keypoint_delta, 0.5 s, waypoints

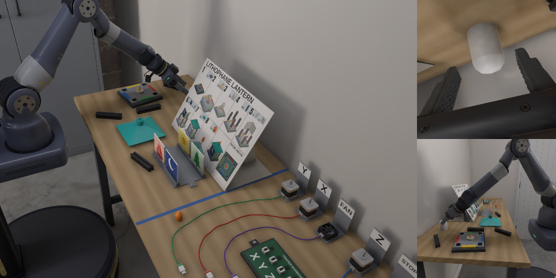R -66 781 1427, 71 69 13, -19 0 98, 69. Base. Camera 850, 3 59 80, 100 -5 0

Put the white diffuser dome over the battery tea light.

R531532506499500511503500491 B500500500
